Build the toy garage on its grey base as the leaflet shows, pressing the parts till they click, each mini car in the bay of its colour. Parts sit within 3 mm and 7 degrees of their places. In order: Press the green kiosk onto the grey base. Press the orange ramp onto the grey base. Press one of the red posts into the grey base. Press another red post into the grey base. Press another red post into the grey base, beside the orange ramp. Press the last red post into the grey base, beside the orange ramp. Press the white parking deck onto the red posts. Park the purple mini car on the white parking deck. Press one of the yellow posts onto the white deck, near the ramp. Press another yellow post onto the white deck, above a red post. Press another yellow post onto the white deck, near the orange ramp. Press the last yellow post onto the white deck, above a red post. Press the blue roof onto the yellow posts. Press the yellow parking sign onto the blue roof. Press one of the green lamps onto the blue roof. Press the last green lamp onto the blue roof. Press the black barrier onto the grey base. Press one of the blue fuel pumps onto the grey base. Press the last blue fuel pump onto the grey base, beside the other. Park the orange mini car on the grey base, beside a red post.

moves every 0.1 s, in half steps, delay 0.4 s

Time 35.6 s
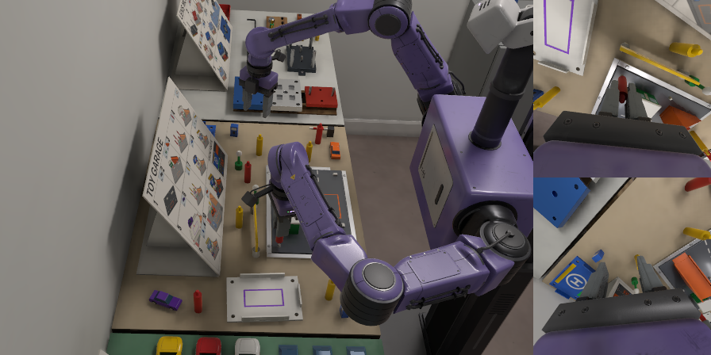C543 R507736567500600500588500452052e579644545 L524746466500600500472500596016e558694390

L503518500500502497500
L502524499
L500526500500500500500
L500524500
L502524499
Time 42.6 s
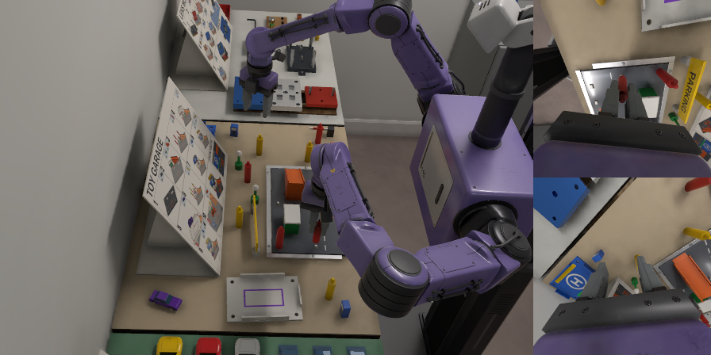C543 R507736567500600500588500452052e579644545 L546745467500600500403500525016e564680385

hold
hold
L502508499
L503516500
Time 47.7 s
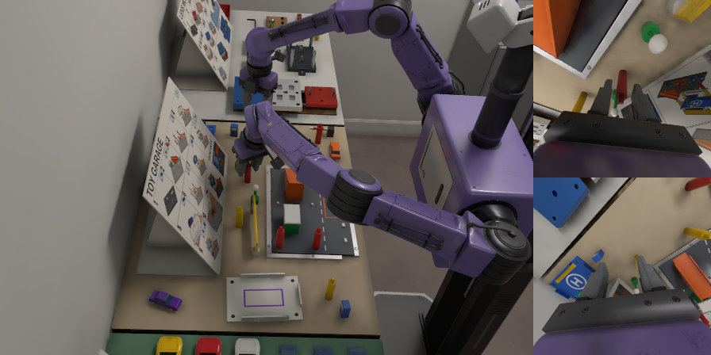C543 R507736567500600500588500452052e579644545 L502754525487597522415500448017e556691444

L507444487500498500500
L519420460500486500500
L536414429500470500500e501418410
L559432403500454500500e511408387
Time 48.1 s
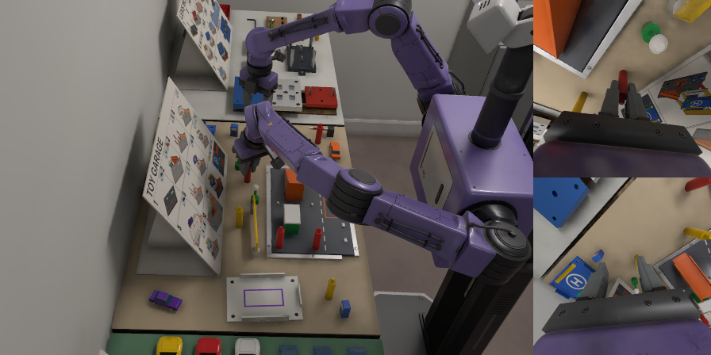C543 R507736567500600500588500452052e579644545 L502753525487597522415500448016e556691444

L582462398500446497500
L606492412499440496500
L625510436499436496500e550412453
L634522467498438497500e552420495
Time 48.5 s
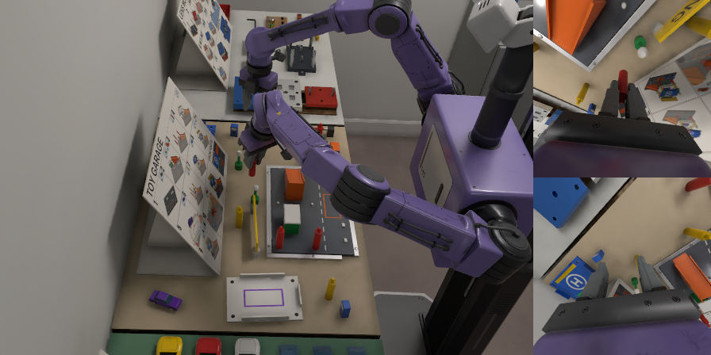C543 R507736567500600499588500452052e579644545 L506739516483596521422499438016e556680434

L632528491498444497500e549432527
L604534503498458497500e538452542
L571538506499474498500e522474538
L535534503499488498500
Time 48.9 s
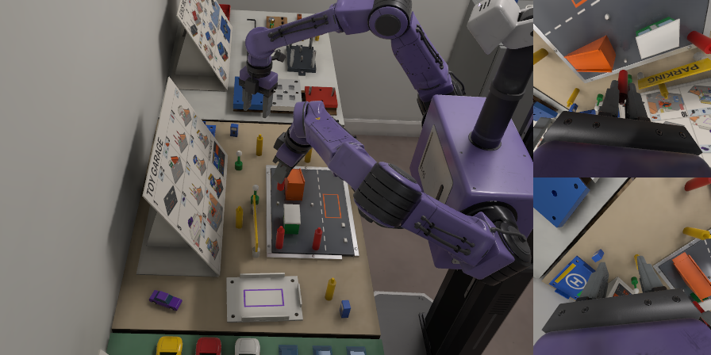C543 R507736567500600500588500452052e579644545 L529738501476596512456501410016e565659418

L514524502
L503516500
L500510500
L500506500
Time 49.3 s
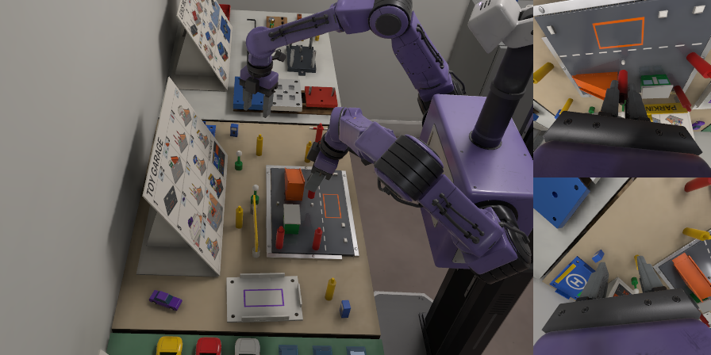C543 R507736567500600500588500452052e579644545 L544744502475597506475500403016e570652425

hold
hold
hold
L500506500501500502500
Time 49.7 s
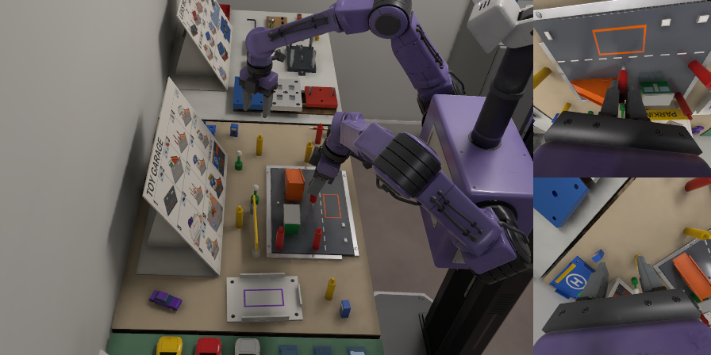C543 R507736567500600500588500452052e579644545 L545746502475597506475500403016e570653426

L500516500
L500524500
L501526502
L501524502
L502522499
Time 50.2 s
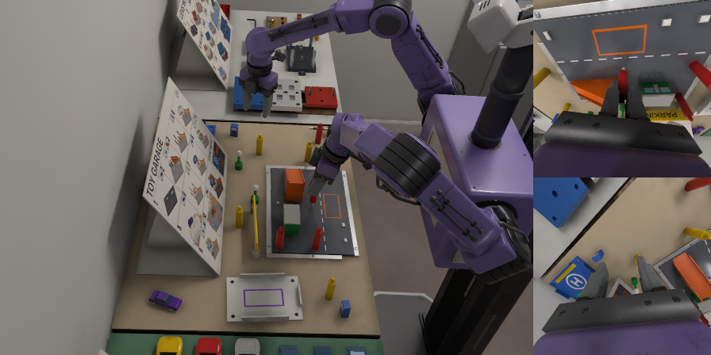C543 R507736567500600500588500452052e579644545 L545747502475597506475500403016e570653426

L502518499
hold
hold
hold
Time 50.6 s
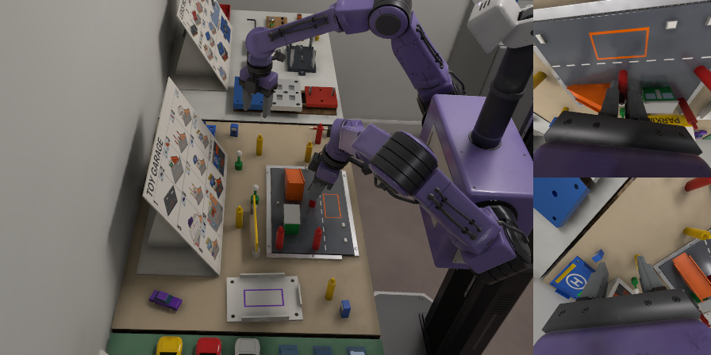C543 R507736567500600500588500452052e579644545 L545751502474596506475500403016e569654428

hold
L500508500499500498513e495508496
L500500500
L500498500
L500488500
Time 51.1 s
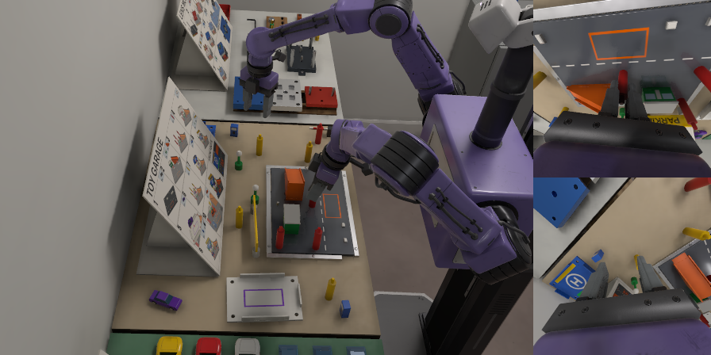C543 R507736567500600500588500452052e579644545 L545751502474596507475500403016e569654428

L502470499
L501448502
L500418513501504502500e517478479
L503404530502512503506e516480485
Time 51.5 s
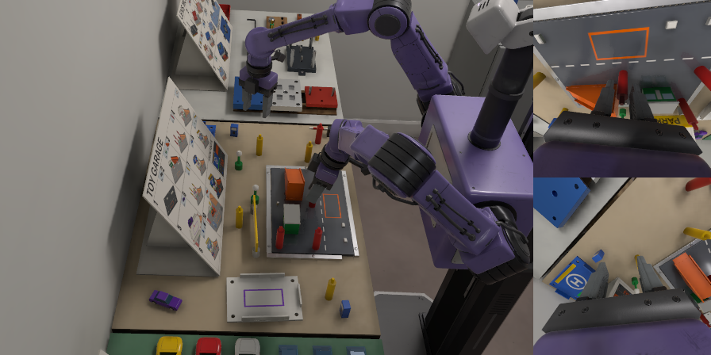C543 R506736567500600500588500452052e579644545 L545751502475597506475500403029e569655428

L505412562506532511500e507492502
L507438591508550517500e497506522
L510462614510562520500e483522536
L512476623513566520500e476534541
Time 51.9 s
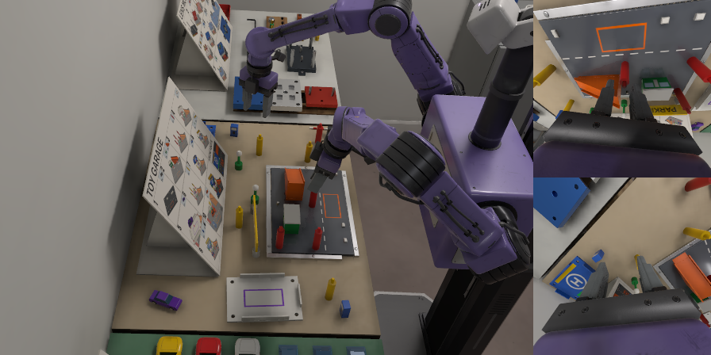C543 R507736567500600500588500452052e579644545 L545740503474596507474500404030e571652425

L514486626518568519500e470544543
L516490627519568518500e468554543
L517492626521568517500e465564543
L518492628524568514500e464576545
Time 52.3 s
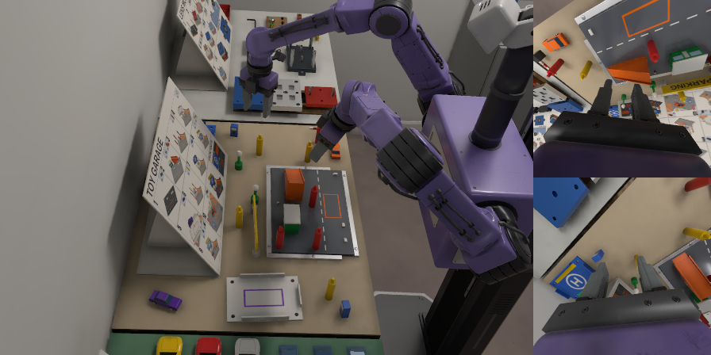C543 R507736567500600500588500452052e579644545 L546729521469593521444500417035e571652428

L520496626524568512500e466588547
L520502624525566509500e471598553
L519520609525560506500e478604553
L518540588521550504500e486602547
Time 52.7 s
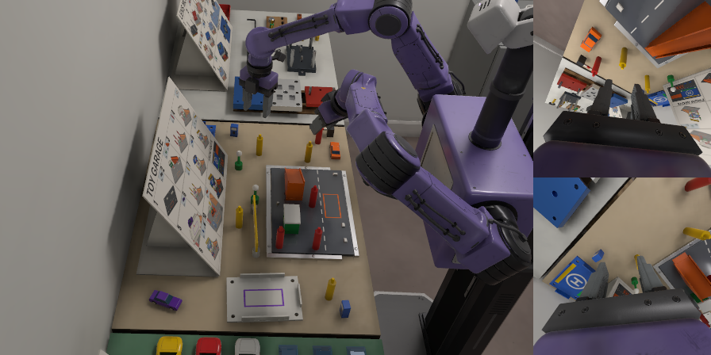C543 R507736567500600500588500452052e579644545 L549727544474586544414500449035e565661437

L510556555514530502500
L507558528
L502546509504504502500
L501530502
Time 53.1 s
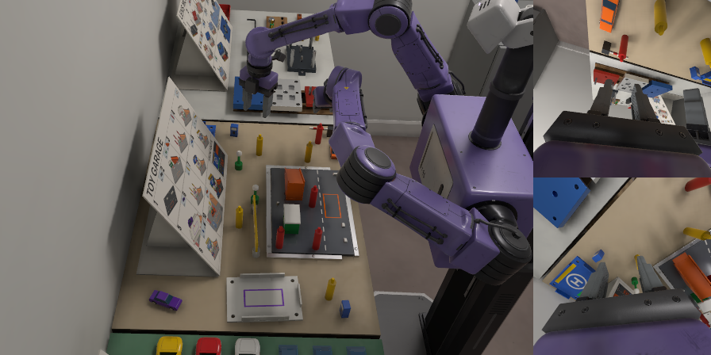C543 R507736567500600500588500452052e579644545 L553730568495576564400500491035e560684449

L500516500
L500510500
hold
hold
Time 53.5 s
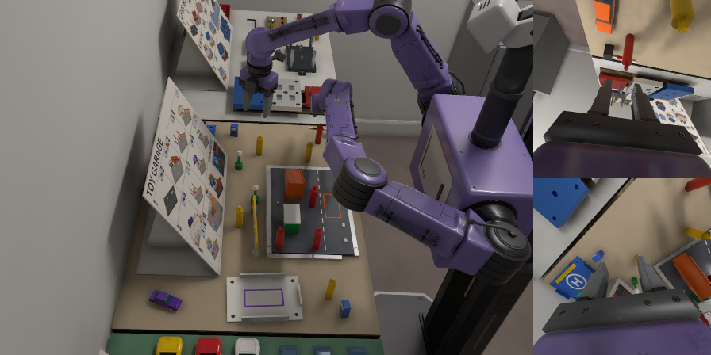C543 R507736567500600500588500452052e579644545 L554738572498574567400500498035e559690451

hold
L500522500499498498500
L499542498
L500558500e498532504
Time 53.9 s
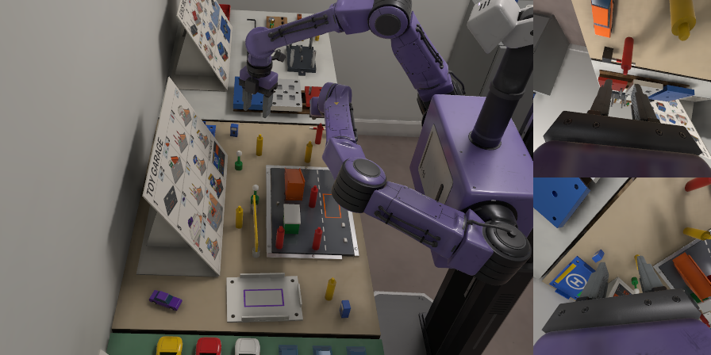C543 R507736567500600500588500452052e579644545 L554739572498574567400500498035e559691451

L500558500
L500550500
L499536498
L499522498
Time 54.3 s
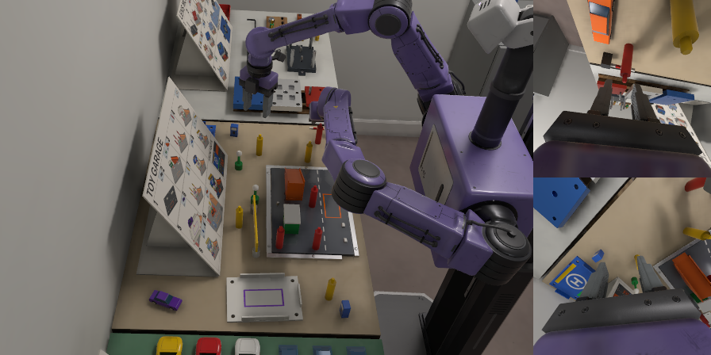C543 R507736567500600500588500452052e579644545 L554746572498574567400500497035e559693452

L499512498500500500464
L500504500
hold
hold
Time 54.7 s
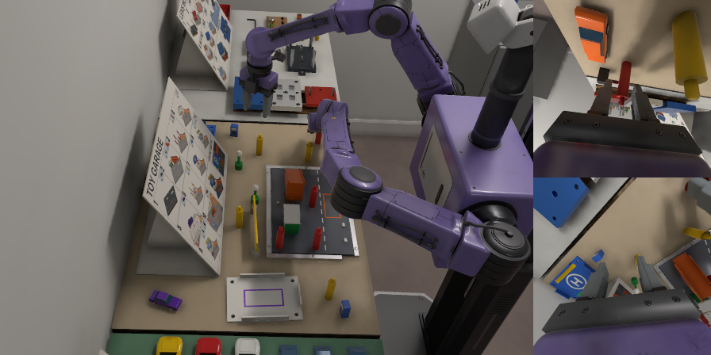C543 R507736567500600500588500452052e579644545 L554753572498574567400500497035e559697453

L499496498
L495474496
L486450488500502500500
L461436467500510500500e483494462
L436436444500518500500e476512443
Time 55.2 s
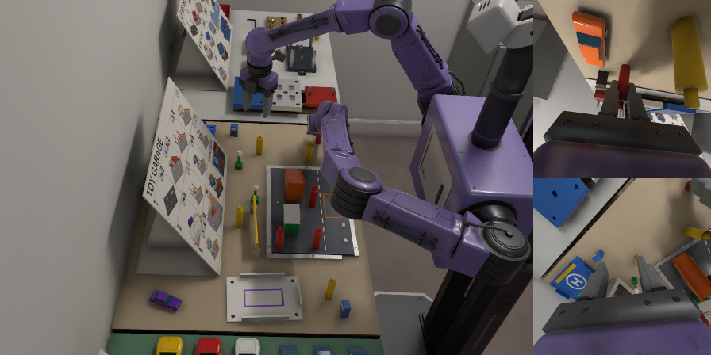C543 R507736567500600500588500452052e579644545 L554754572498574567400500497016e559698453

L414448422500524500500e473528433
L409460409500526500500
L414472397500528500500
L427478387500528500500e484526421
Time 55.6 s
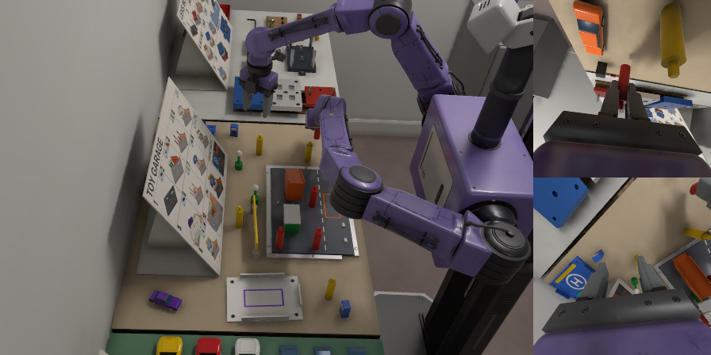C543 R507736567500600499588500452052e579644545 L549745568500575567400500500016e556696446

L441482379499528498500e488526420
L453484372499528498500
L467492366499530498500
L481504362500530500500e503520406
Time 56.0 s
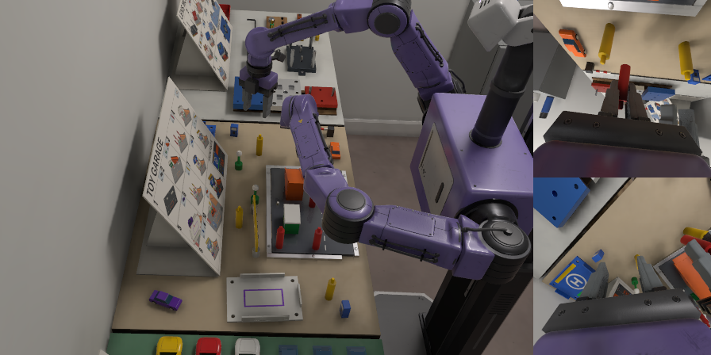C543 R507736567500600500588500452052e579643545 L535738553510574566401500515016e553699436

L494520365500530500500e508530410
L501534375499526498500e513534419
L504546408499518498500e513528439
L504548444499510498500e512526460
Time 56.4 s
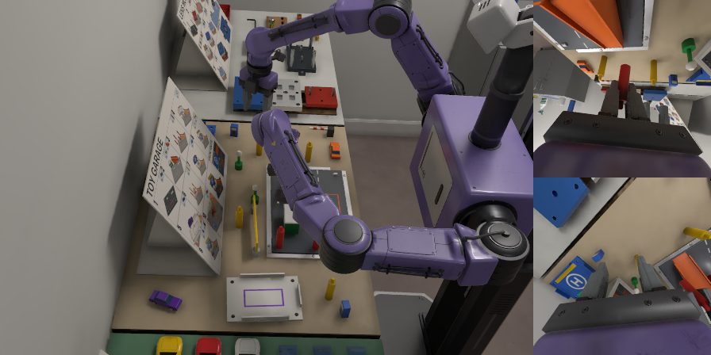C543 R507736567500600500588500452052e579644545 L525735529521574563405500532016e551703420

L503540475
L501526492
L500518497
L502510499
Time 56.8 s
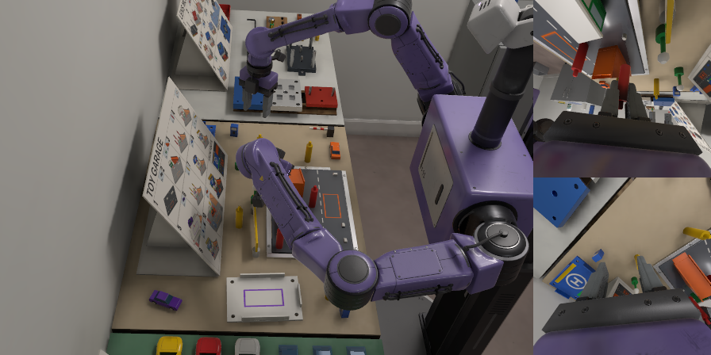C543 R507736567500600500588500452052e579644545 L524740507531574560411499546016e554708404

L500506500
L500502500
hold
hold
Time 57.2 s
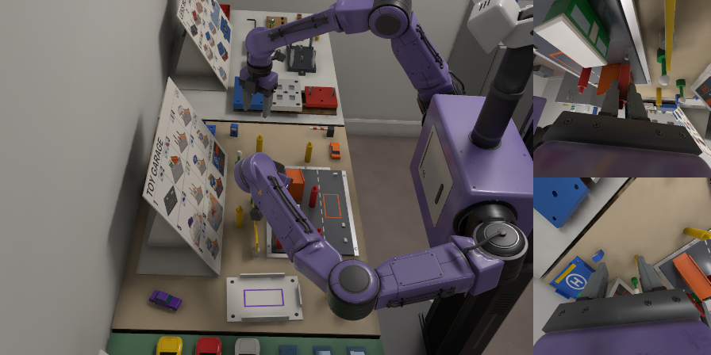C543 R507736567500600500588500452052e579644545 L525746503532574559412500548016e554711402

L500508500
L498516501
L498524501
L500526500
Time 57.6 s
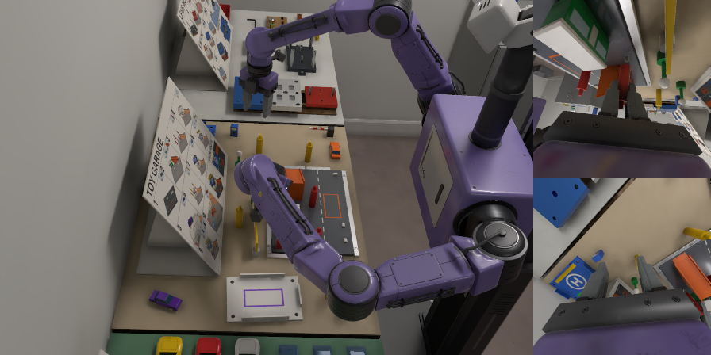C543 R507736567500600500588500452052e579644545 L525747503532574559412500548016e555712402

L502526499
L502524499
L500518500
L500518500
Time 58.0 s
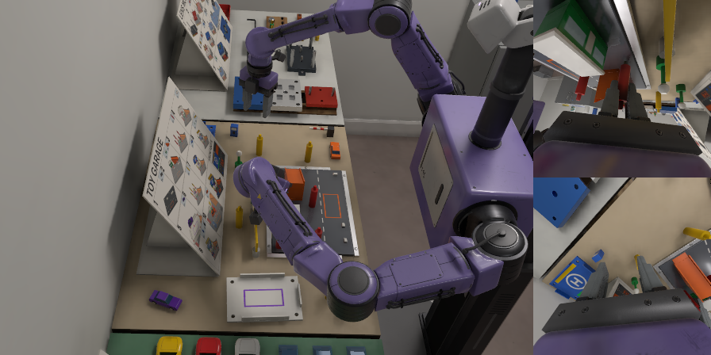C543 R507736567500600500588500452052e579644545 L524750503532574559412500548016e555713402

hold
hold
hold
L500508500499502498513
